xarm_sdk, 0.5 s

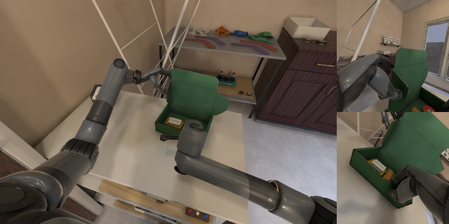R 514 52 858, 16 1 -99, 99 3 16, 0, tips 17 44 120, 25 59 124, 6 56 123, -13 53 121. L 675 185 989, -3 -82 -57, -83 35 -44, 62, tips 16 -7 123, 27 -85 125, 6 -85 125, -16 -86 121. Base. Head 17 45. Camera 125 23 1384, 68 21 -70, 29 -96 0
right.set_servo_cartesian([514.1, 52.3, 858.2, 170.8, -0.2, 91.5])
right.set_gripper_position(0)
right.move_thumb(17.2, 44.3, 119.9)
right.move_index(24.6, 58.6, 124.3)
right.move_middle(5.6, 56.3, 123.1)
right.move_ring(-13.1, 53.5, 120.8)
left.set_servo_cartesian([675.2, 185.4, 988.8, -142.3, -43.6, -140.7])
left.set_gripper_position(550)
left.move_thumb(16.4, -6.9, 123.3)
left.move_index(27.1, -85.4, 124.6)
left.move_middle(5.6, -85.5, 124.7)
left.move_ring(-16.1, -86.0, 121.3)
base.move(0.0, 0.0, 0.0)
head.move(17.1, 44.8)

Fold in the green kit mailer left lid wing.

right.set_servo_cartesian([513.1, 52.4, 844.0, 172.0, 0.1, 91.6])
right.move_thumb(19.3, 59.3, 113.2)
right.move_index(23.6, 43.8, 118.4)
right.move_middle(5.6, 51.5, 121.1)
right.move_ring(-13.3, 50.1, 119.2)
left.set_servo_cartesian([675.5, 171.6, 981.7, -140.2, -53.3, -143.8])
left.set_gripper_position(165)
left.move_thumb(17.9, -34.7, 120.5)
left.move_index(25.6, -67.0, 123.4)
left.move_middle(5.6, -73.5, 123.5)
left.move_ring(-14.8, -75.3, 121.3)
